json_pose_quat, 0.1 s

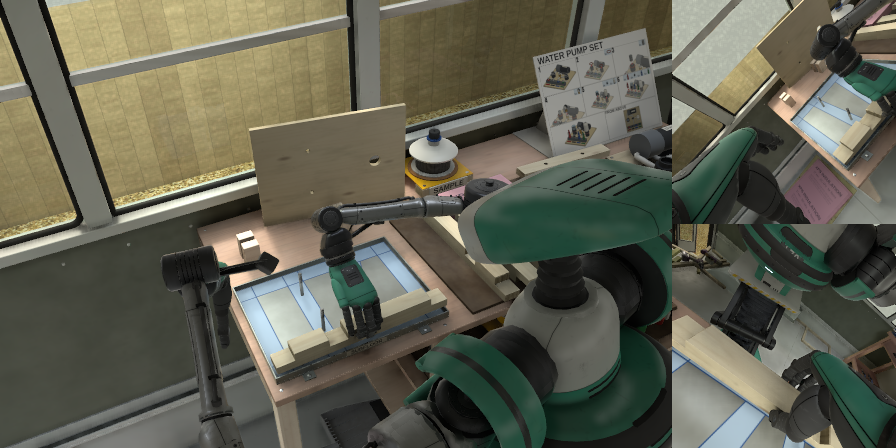R 416 72 52, -1 -2 -100, -97 25 1, 32, tips 15 24 124, 21 71 125, 4 71 125, -12 70 122, -28 70 109. L 467 341 227, 0 1 -100, -85 53 0, 96, tips 15 12 123, 21 -106 124, 4 -106 125, -13 -107 122, -28 -104 102. Base. Camera -221 646 950, 62 -50 -60, -66 -75 -6
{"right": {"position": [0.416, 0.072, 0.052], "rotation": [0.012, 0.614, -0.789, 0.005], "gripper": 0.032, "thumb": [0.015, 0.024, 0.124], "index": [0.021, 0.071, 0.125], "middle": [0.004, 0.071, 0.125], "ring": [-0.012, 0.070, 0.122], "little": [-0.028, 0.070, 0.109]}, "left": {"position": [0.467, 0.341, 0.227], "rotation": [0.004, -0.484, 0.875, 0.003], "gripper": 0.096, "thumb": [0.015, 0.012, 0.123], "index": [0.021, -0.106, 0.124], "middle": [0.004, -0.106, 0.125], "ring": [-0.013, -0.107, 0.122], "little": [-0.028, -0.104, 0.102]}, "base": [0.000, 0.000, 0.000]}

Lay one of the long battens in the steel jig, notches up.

{"right": {"position": [0.417, 0.076, 0.046], "rotation": [0.012, 0.614, -0.790, 0.004], "gripper": 0.017, "thumb": [0.014, 0.057, 0.111], "index": [0.020, 0.051, 0.120], "middle": [0.004, 0.062, 0.122], "ring": [-0.012, 0.066, 0.121], "little": [-0.027, 0.068, 0.109]}, "left": {"position": [0.468, 0.341, 0.227]}}
